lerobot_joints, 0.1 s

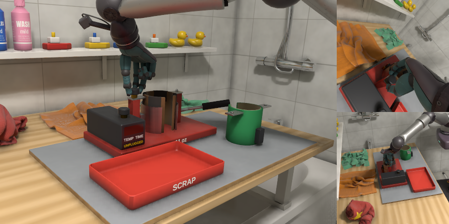R joints -44 67 1 32 -37 92 107, 612 376 157, 0 0 -100, 49 -87 0, 27, tips 15 24 125, 23 65 125, 7 66 126, -10 40 66, -21 39 59. Torso joints 685. Camera -112 792 324, 78 -57 -26, -59 -81 4
{"j1.pos": -43.6, "j2.pos": 66.8, "j3.pos": 1.3, "j4.pos": 31.7, "j5.pos": -36.8, "j6.pos": 91.8, "j7.pos": 107.1, "grip.pos": 28, "thumb_x.pos": 14.7, "thumb_y.pos": 24.0, "thumb_z.pos": 124.6, "index_x.pos": 23.3, "index_y.pos": 65.5, "index_z.pos": 125.1, "middle_x.pos": 6.6, "middle_y.pos": 66.1, "middle_z.pos": 125.6, "ring_x.pos": -9.8, "ring_y.pos": 40.1, "ring_z.pos": 66.1, "little_x.pos": -21.0, "little_y.pos": 38.7, "little_z.pos": 59.1, "t1.pos": 684.6}

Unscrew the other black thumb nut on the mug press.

{"j1.pos": -42.3, "j2.pos": 56.0, "j3.pos": 3.1, "j4.pos": 52.3, "j5.pos": -41.8, "j6.pos": 70.9, "j7.pos": 95.6, "grip.pos": 23, "thumb_x.pos": 15.7, "thumb_y.pos": 31.0, "thumb_z.pos": 123.1, "index_x.pos": 23.3, "index_y.pos": 65.0, "index_z.pos": 125.0, "middle_x.pos": 6.1, "middle_y.pos": 63.3, "middle_z.pos": 124.1, "ring_x.pos": -9.8, "ring_y.pos": 39.9, "ring_z.pos": 65.7, "little_x.pos": -20.7, "little_y.pos": 38.6, "little_z.pos": 59.1, "t1.pos": 684.7}
